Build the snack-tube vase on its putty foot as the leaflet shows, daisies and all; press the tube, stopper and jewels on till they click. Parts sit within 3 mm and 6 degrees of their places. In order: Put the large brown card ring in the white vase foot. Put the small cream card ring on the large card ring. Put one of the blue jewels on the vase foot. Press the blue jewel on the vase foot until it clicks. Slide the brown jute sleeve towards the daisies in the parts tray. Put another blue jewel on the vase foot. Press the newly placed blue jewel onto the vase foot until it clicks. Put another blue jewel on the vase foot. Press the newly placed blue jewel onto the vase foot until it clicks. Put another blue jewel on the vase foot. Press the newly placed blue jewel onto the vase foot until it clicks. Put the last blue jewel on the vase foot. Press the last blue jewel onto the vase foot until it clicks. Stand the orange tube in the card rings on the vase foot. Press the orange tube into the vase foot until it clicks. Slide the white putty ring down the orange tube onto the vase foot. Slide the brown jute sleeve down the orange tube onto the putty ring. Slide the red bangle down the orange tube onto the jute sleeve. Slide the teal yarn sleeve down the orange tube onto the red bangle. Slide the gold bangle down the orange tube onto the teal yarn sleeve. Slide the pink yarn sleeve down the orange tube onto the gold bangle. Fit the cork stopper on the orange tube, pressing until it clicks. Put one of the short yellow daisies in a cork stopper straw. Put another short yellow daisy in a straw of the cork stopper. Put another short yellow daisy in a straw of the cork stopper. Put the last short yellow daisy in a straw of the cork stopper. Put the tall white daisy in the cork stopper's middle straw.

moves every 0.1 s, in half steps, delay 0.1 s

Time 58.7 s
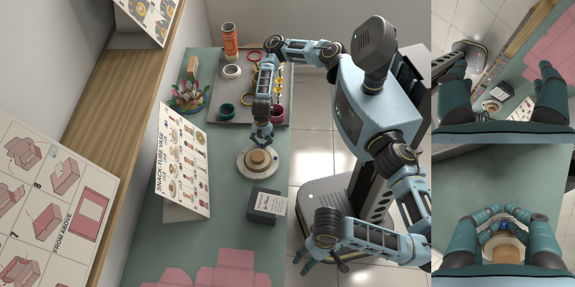C554 R506831481499600500594501465008t519487631i519511631m481516632r481485632e528769554 L537766333500600500411500454112t519566631i519434631m481434631r481566631e606744327

Rt500497500i500504500
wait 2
R502494501
R502482501
R500476503498500499500t500505500i500495500m500494499r500506499
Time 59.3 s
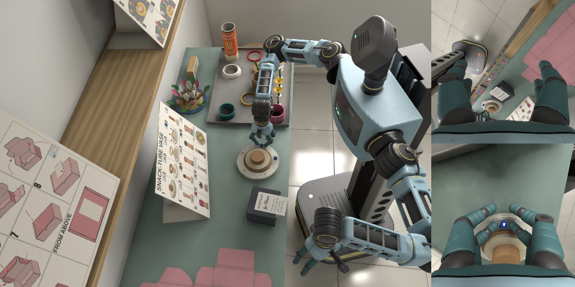C554 R506831481500600500594501465019t519482631i519517631m481517632r481482632e528769554 L537766333500600500411500454112t519566631i519434631m481434631r481566631e606744327

hold
Rt500505500m500494500r500506500
Rt500505500i500495500m500495500r500505500
R502498501t500505500i500495500m500495500r500505500
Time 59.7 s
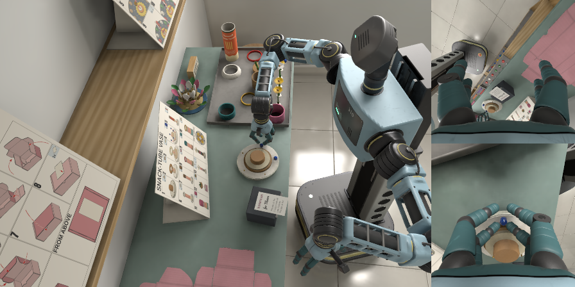C554 R506828481500600500594500465010t519487631i519513631m481513631r481487631e528768554 L537766333500600500411500454112t519566631i519434631m481434631r481566631e606744327

Rt500505500m500495500r500505500
Rt500505500i500495500m500495500r500505500
Rt500505500i500495500m500495500r500505500
R502504501t500501499i500499499m500498499r500502499
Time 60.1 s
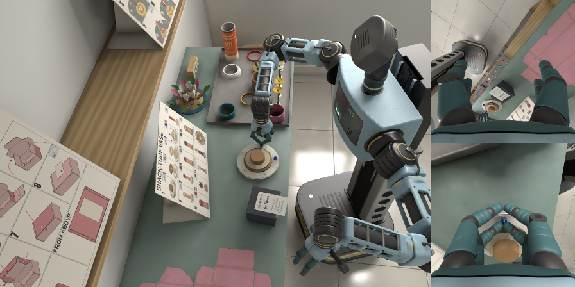C554 R506828481500600500594500465000t519493631i519508631m481507631r481492631e528768554 L537766333500600500411500454112t519566631i519434631m481434631r481566631e606744327

R502510501t500510495i500485493m500485492r500515492
R502516501t500506497i500492496m500491496r500509496
R502518501t500504499i500494498m500494498r500506498
R502520501
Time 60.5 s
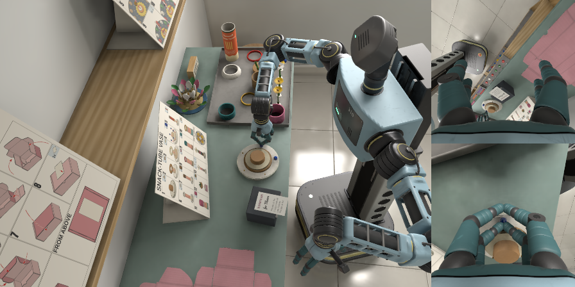C554 R506828481500600499594500465000t519495630i519506631m481506631r481494631e528768554 L538765333500600500411500454112t519566631i519434631m481434631r481566631e606744327

Rt500503499i500495498m500495498
R500518503i500495498r500505498
hold
Rm500496498
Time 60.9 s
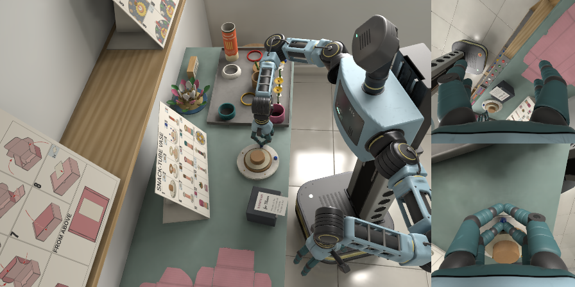C554 R506829481499600499594500465000t519495631i519507631m481506630r481494631e529768554 L538766333500600500411500454112t519566631i519434631m481434631r481566631e606744327

Rm500496499
R500512503i500496498r500504499
R502486510504498498500
R502454523t500502499m500496499r500503499e502474513
R504426551503494500500t500498500i500500499m500501500r500499500e522454539
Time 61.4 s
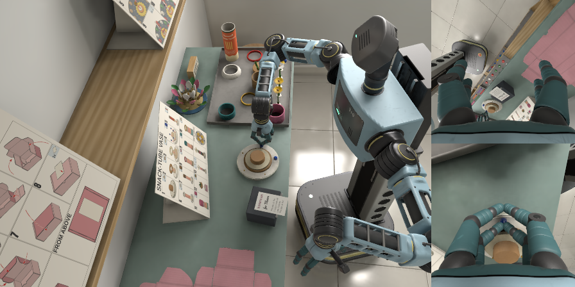C554 R506828481500600499594500465000t519495631i519507631m481506631r481494631e529768555 L537766333500600500411500454112t519566631i519434631m481434631r481566631e606744327

R506410582500492500500t500490500i500508500m500510500r500490500
R510416608500488500500t500485500i500514500m500515500r500485500
R510430624501486498500
R509444634501486498500i500508500
